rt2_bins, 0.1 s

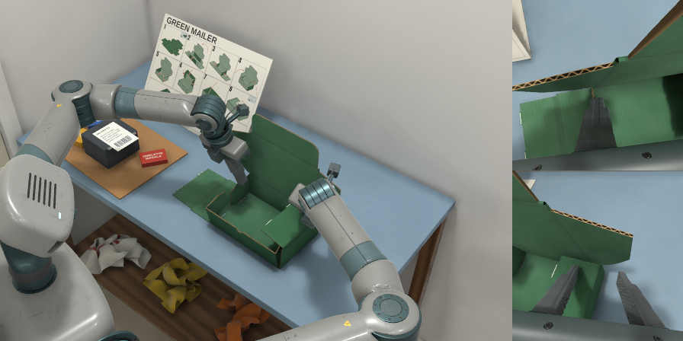R 722 17 94, 42 39 -82, 32 -91 -27, 66. L 674 253 81, 31 -7 -95, 12 -99 12, 0. Base. Camera -82 -721 1237, 47 57 -67, 77 -64 0

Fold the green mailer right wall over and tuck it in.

0 128 128 128 128 128 128 124 128 128 128 128 128 128 255 128 128 128
